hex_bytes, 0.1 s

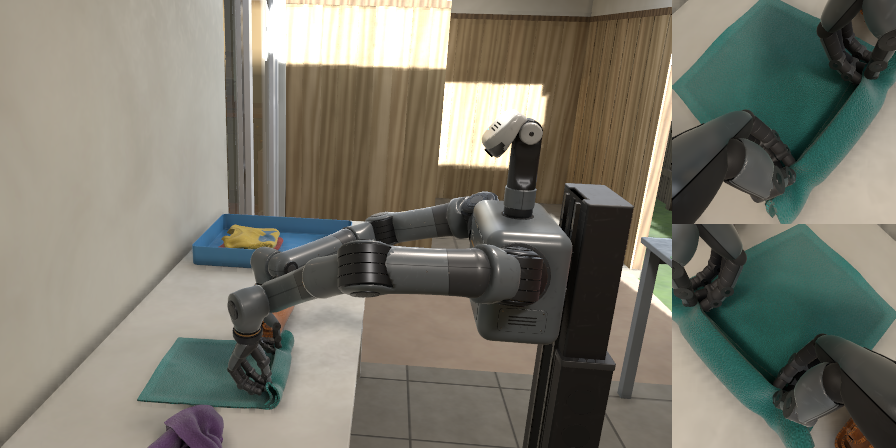R -135 768 1364, 56 83 -5, -82 54 -21, 0, tips 18 43 121, 25 60 125, 6 58 124, -13 54 121. L -144 767 1192, 56 83 -4, 78 -54 -32, 0, tips 18 -41 122, 25 -59 125, 6 -57 124, -13 -53 121. Base. Camera 1605, 1 30 95, 100 -3 0

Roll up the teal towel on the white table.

7FB80A7F77737E87F4E368008008008008008008008008008008008007F67EE7FC8907E8805E5D80080280E80080980E80081E804800800800800800800
